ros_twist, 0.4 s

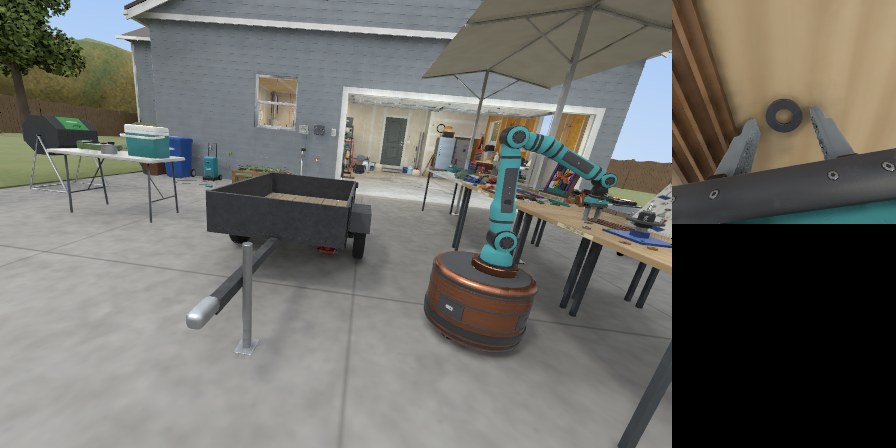R 500 15 826, 0 0 -100, -96 -26 0, 57. Base. Camera -708 -1771 1112, -14 95 -28, 98 17 9

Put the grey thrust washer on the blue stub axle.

twist: {linear: {x: 0.001, y: 0.000, z: -0.014}, angular: {x: 0.00, y: 0.00, z: 0.00}}
gripper: {position: 0.057}
cmd_vel: {linear: {x: 0.000, y: 0.000}, angular: {z: 0.000}}
